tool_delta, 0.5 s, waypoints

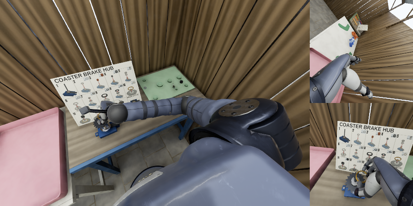R -270 515 284, -51 85 -12, -25 -1 97, 22, tips 16 21 107, 17 72 108, 7 44 66, -10 41 60, -22 40 54. L -610 180 7, -60 -7 80, 75 -40 53, 96, tips 15 12 123, 21 -106 124, 4 -106 125, -13 -107 122, -28 -104 102. Base. Head -36 55. Camera 1519, 0 82 58, 100 0 0

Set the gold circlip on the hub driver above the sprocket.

R518493514500501499485t499502499i501495498m500500500r500500500l501500500 L500500500500500500500 B500500500 E501500
